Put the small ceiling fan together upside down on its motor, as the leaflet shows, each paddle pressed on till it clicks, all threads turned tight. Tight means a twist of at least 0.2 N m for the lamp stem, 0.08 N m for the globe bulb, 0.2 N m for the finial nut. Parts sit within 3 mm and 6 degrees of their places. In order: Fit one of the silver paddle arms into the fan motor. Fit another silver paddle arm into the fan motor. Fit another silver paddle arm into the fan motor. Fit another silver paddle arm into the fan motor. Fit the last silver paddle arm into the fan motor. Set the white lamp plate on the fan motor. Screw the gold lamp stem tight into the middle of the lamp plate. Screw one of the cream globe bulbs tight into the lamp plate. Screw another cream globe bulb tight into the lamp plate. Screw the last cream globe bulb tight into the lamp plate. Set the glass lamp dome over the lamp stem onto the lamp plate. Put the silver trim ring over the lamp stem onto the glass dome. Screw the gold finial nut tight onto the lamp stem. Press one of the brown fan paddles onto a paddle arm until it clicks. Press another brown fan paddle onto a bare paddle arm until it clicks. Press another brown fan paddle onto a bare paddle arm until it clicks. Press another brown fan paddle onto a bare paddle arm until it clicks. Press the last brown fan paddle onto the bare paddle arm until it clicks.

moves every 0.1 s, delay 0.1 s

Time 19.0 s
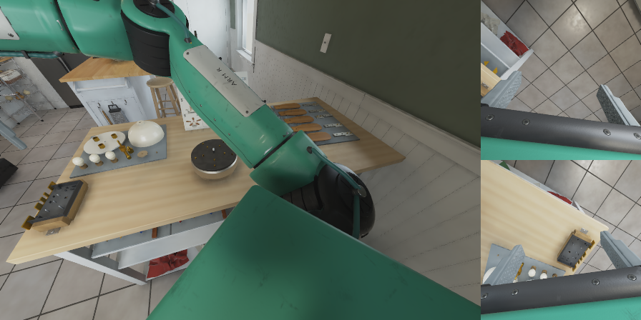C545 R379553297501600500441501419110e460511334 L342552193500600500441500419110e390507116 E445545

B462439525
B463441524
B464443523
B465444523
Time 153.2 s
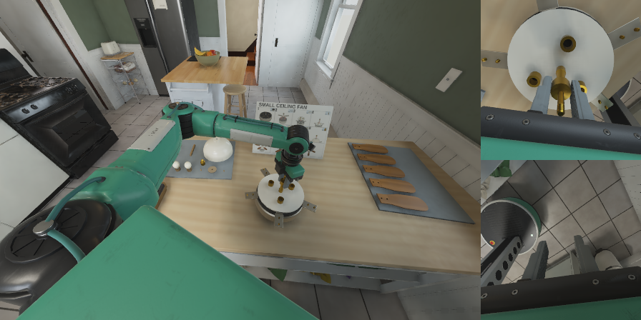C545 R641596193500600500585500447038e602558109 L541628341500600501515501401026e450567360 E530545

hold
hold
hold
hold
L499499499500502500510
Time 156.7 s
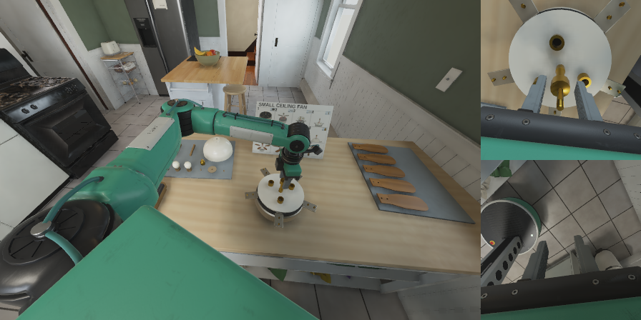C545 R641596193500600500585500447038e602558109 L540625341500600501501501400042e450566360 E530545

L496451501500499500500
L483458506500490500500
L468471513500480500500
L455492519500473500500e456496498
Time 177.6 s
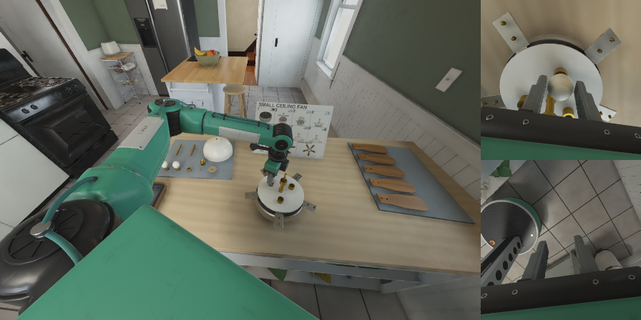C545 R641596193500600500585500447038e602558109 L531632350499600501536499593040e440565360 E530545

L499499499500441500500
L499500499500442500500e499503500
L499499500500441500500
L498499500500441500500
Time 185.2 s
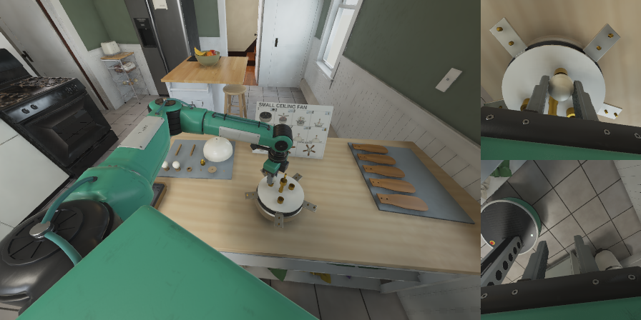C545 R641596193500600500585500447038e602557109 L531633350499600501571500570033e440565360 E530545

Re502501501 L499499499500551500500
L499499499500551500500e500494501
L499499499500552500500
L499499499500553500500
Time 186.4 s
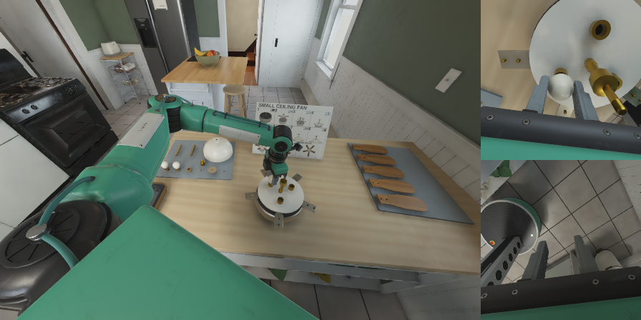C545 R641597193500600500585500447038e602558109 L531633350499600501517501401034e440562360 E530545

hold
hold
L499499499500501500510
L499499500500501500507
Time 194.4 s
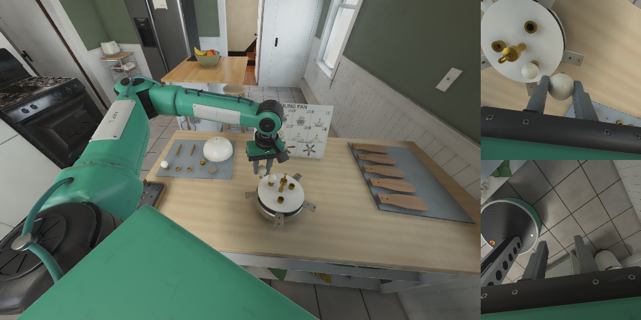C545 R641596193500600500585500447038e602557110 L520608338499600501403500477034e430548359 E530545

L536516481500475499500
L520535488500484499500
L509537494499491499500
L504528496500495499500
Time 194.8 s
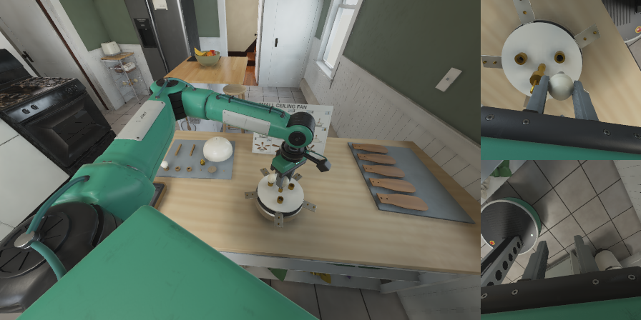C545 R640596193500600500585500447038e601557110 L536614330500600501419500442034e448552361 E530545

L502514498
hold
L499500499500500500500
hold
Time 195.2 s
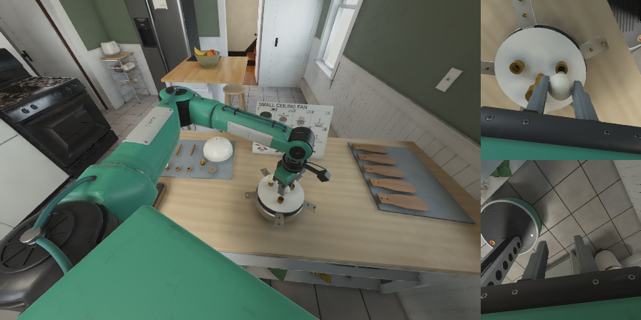C545 R641596193500600500585500447038e602557109 L538622329500600501421501438034e451556360 E530545

L498499500
hold
L497499500
L496499501
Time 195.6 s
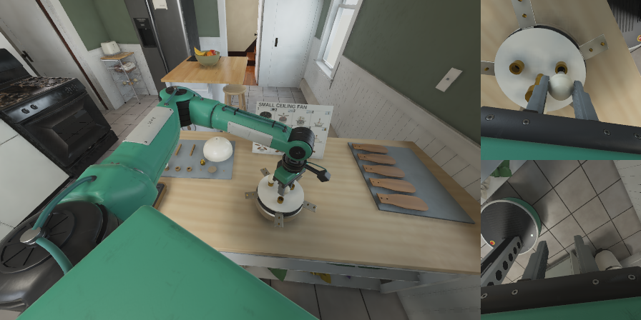C545 R641596193500600500585500447038e602557109 L538622329500600501421500438034e451556360 E530545

hold
hold
hold
L499507499
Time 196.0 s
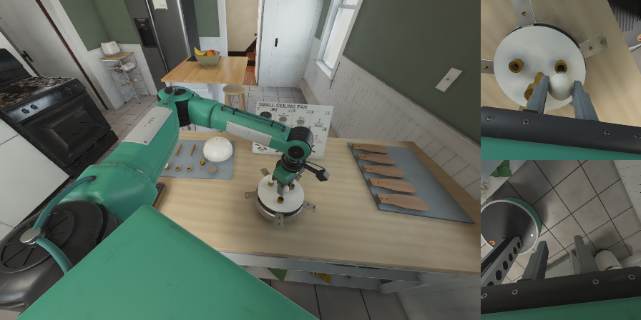C545 R641596193500600500585500447038e602557110 L537622329500600501421500438034e450556360 E530545

L499514499
L499516499
L499513499
L498511500
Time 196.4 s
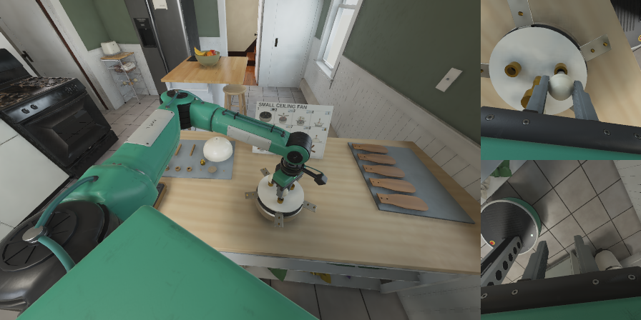C545 R641596193500600500585500447038e602557109 L538628329500600501421500438034e451560360 E530545

L498509500
L498505499
L499501499e502498500
hold
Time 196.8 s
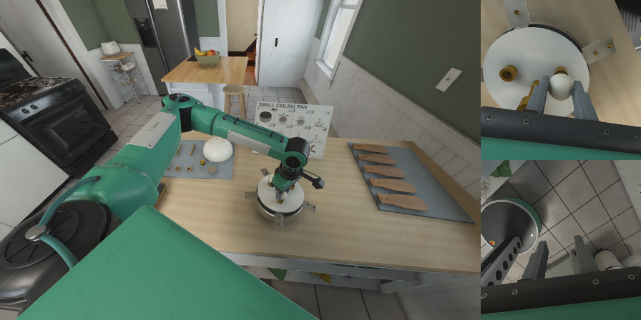C545 R641596193500600500585500447038e602557109 L538631329500600501421501438034e451561360 E530545

hold
L498500499500523500500
L498500499500547500500
L498500499500556500500e502495500
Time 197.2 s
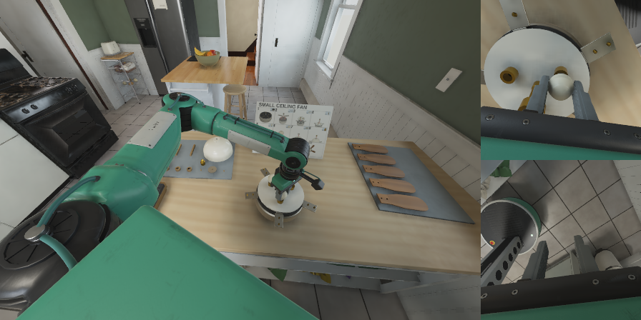C545 R641596193500600500585500447038e602557109 L538631329500600501414501450034e451561360 E530545

L498500499500556500500
L498500499500555500500
L498500500500556500500e502496500
L498500500500557500500
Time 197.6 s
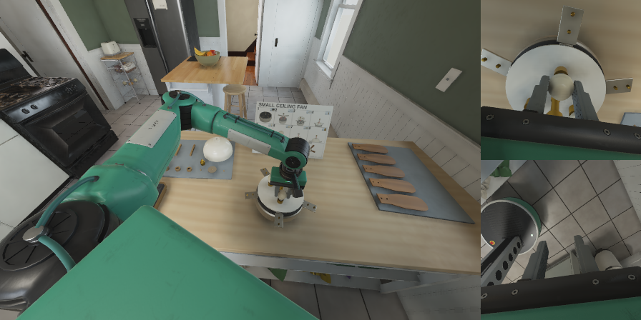C545 R641596193500600500585500447038e602557109 L537631329500600500409500541034e452558360 E530545

L497500500500556500500
L497500500500556500500e502497500
L498500500500556500500
L498500501500555500500
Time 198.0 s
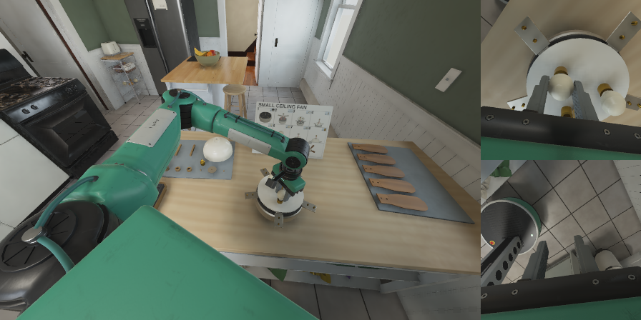C545 R640596193500600500585500447038e601557110 L537631330499600500462499593034e452557360 E530545

L498500501500556500500e502497500
L498500501500557500500
L498500501500555500500
L498500501500556500500e504496499
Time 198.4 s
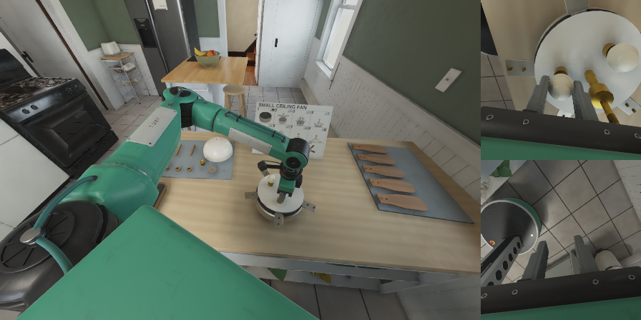C545 R641597193500600500585500447038e602557110 L537632330499600501554500584034e452557361 E530545

L498500501500556500500
L499500501501557500500
L499500501501555500500e502497500
L499500501500555500500
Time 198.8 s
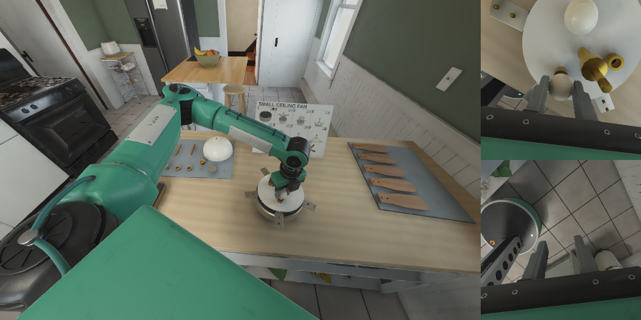C545 R641595193500600500585500447038e602557110 L537630330499600501597501525034e453554361 E530545

L499500501500556500500e501497500
L499500501500557500500
L499500500500556500500e501497500
L499500500500555499500
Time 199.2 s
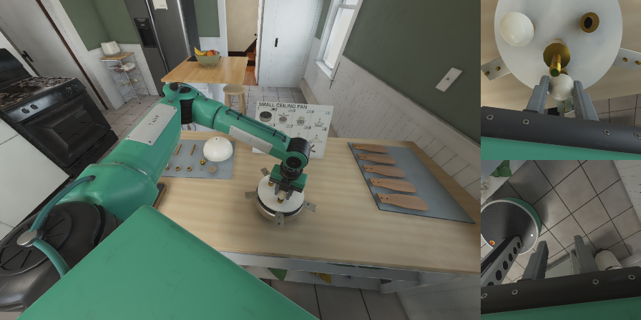C545 R641596193500600500585500447038e602557110 L538631330499600501583502444034e453554360 E530545

L500500500500556499500e501498500
L500500500500556499500
L499499499500552499500
L499499499500532499500
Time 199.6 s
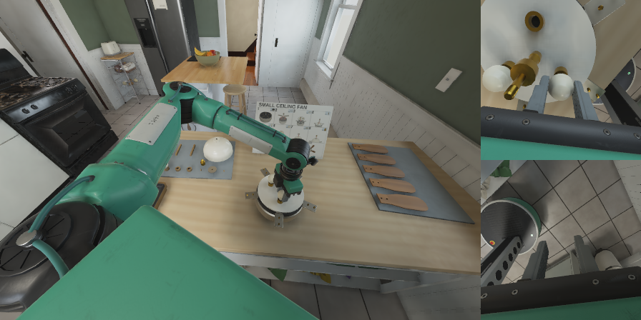C545 R641596193500600500585500447038e602557110 L538632330500600501502501400034e453553360 E530545

Le500496500
hold
hold
L500499499500500500510
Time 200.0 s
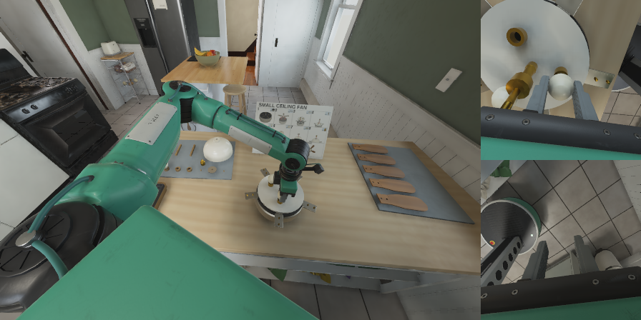C545 R641596193500600500585500447038e602557109 L538632329500600501484501401034e453552360 E530545

L500499499500500500507
hold
L498500500
L498500500500496500500
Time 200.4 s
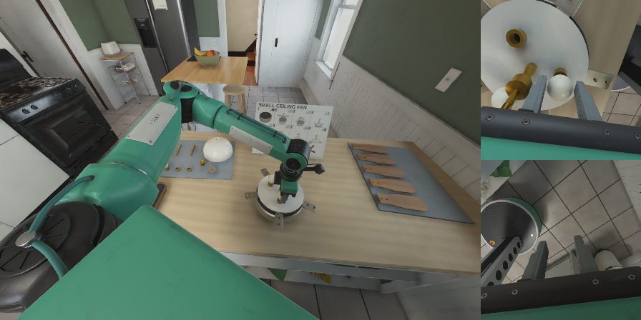C545 R641597193500600500585500447038e601557109 L538632329500600502484501401041e454552360 E530545

L498499500500476500500
L498499501500454500500
L498500501500444500500e500503500
L498499501500442500500
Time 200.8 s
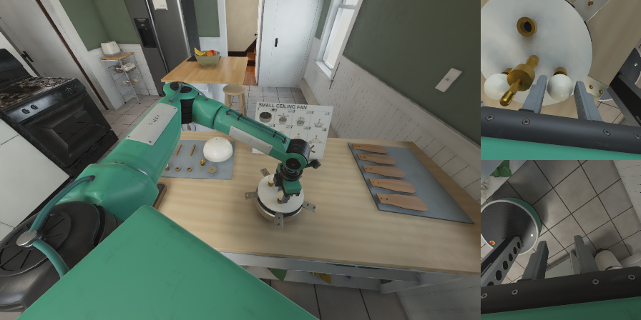C545 R641597193500600500585500447038e602557110 L538632330500600502520502402041e453553360 E530545

L498499499500441500500e501501500
L498499499500441500500
L499499499500442499500
L499499500500442499500e499502500
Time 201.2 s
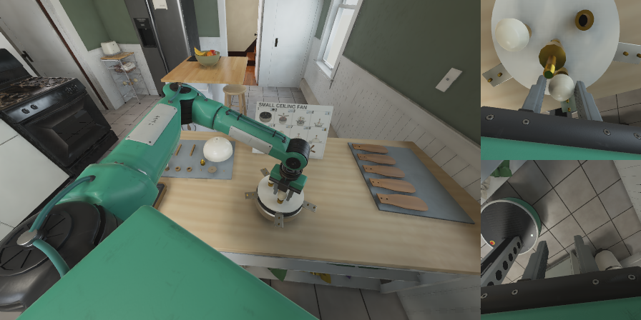C545 R641596193500600500585500447038e602557109 L537632330499600501589501454041e453554360 E530545

L498500500500442500500
L498500499500442500500
L499499499500442500500e501503500
L499499500500442500500
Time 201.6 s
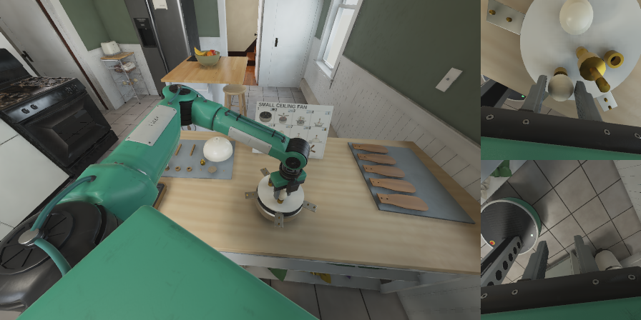C545 R641596193500600500585500447038e602557110 L537631330500600501592500540041e452555360 E530545

L499499500500441500500e501502500
L498500500500442500500
L498499501500442500500e499502501
L498499500500442499500
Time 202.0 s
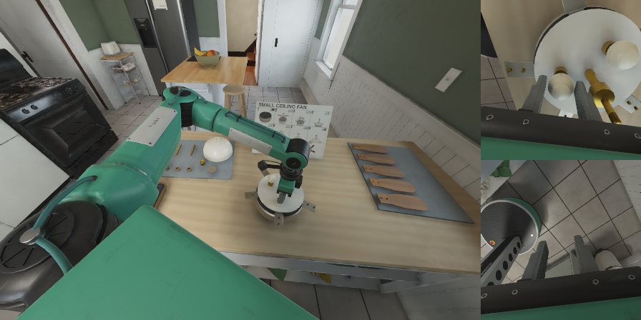C545 R641596193500600500585500447038e601557110 L537631330499600502527499596041e452557361 E530545

L498499500500441500500
L498500501500442500500e500504500
L499500500500442500500
L499499499500441499500e500501500
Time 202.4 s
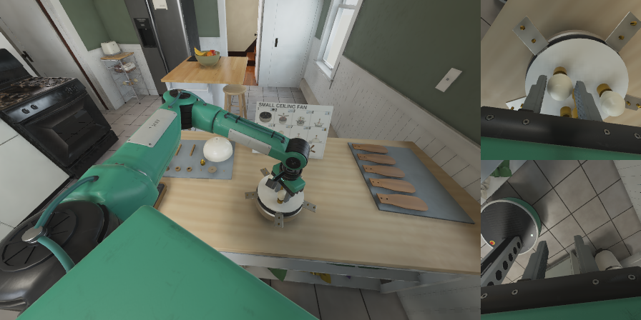C545 R641596193500600500585500447038e602557109 L537632330499600501434498575041e452559360 E530545

L499499499500441499500
L499499499500441500500
L498499500500442500500e499506500
L498500500500443500500
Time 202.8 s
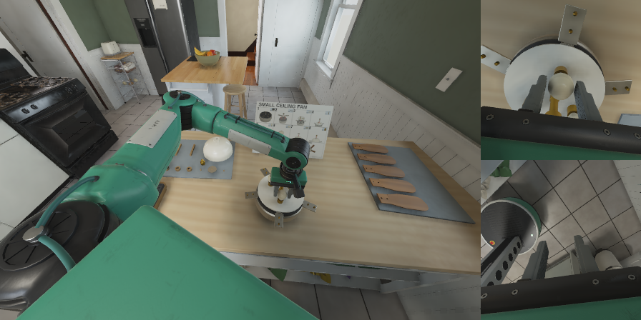C545 R641596193500600500585500447038e602557110 L538631330499600501400499506041e452560360 E530545

L499499499500441499500e499503500
L499499499500445499500
L498499500500466500500
L498500500500489500489
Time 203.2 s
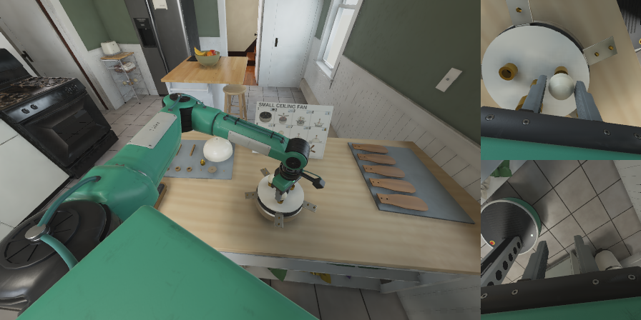C545 R641596193500600500585500447038e602557110 L537631330499600501434500424041e451562360 E530545

hold
hold
L499500500500500500500
L499500500500504500500
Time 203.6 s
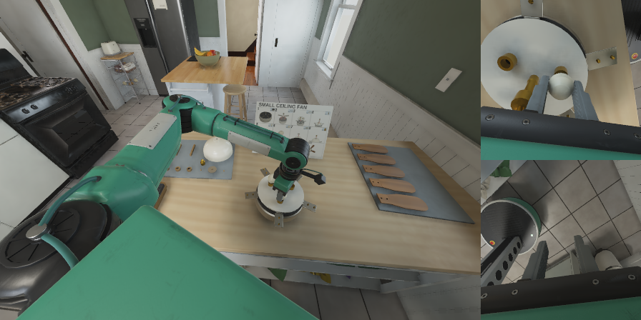C545 R641596193500600500585500447038e602557110 L537631330499600501437500422033e451562360 E530545

L499500500500525500500
L499500500500547500500e503494500
L499500500500556500500
L499500500500558500500
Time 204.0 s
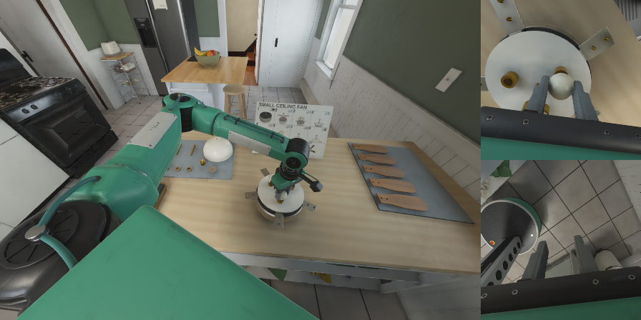C545 R641596193500600500585500447038e602557110 L538632330499600501405500470033e452561360 E530545

L498500500500559500500e502495500
L498500500500559500500
L498500500500558500500
L498500500500558500500e502495500
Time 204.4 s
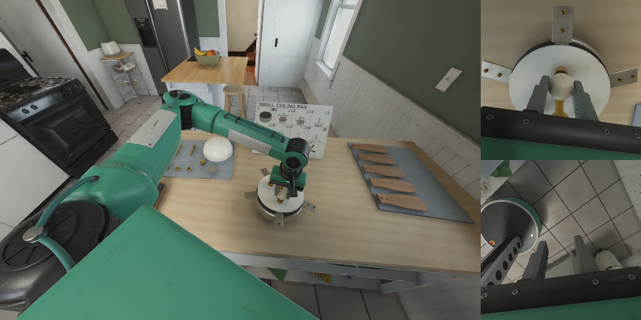C545 R641596193500600500585500447038e602557110 L537631330499600501417499556033e452559361 E530545

L498500500500558500500
L498500500500558500500
L498500500500559500500e502497500
L498500500500558500500
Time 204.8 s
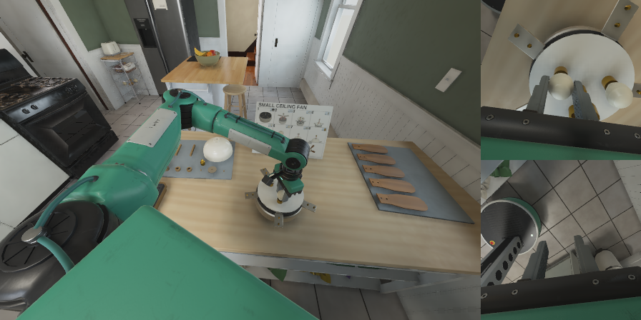C545 R641596193500600500585500447038e602557110 L538632330500600501490499600033e452557361 E530545

L498500500500559500500
L498500500500559500500e501495500
L498500500500559500500
L498500500500558500500
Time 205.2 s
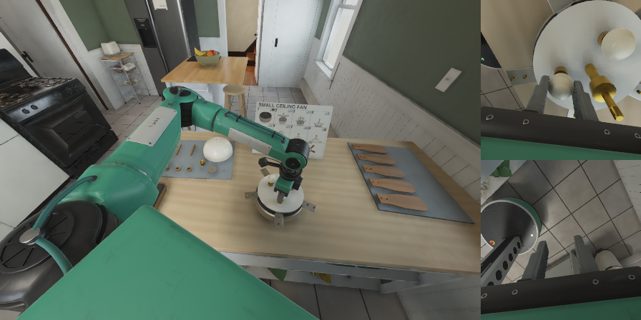C545 R641596193500600500585500447038e602557110 L538632330500600501563500577033e452556361 E530545

L498500501500558500500e501496500
L498500501500558500500
L498500501501559500500
L498500501501558500500
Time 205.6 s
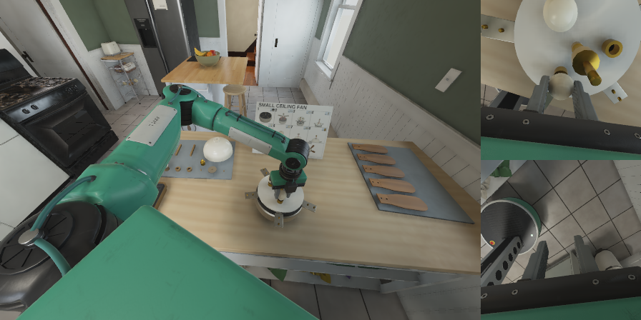C545 R641596193500600500585500447038e602557110 L537632330500600501600500499033e453555361 E530545

L498500501500558500500e504496499
L499500501500559500500
L499500501501559500500
L499500501500558499500e501497500
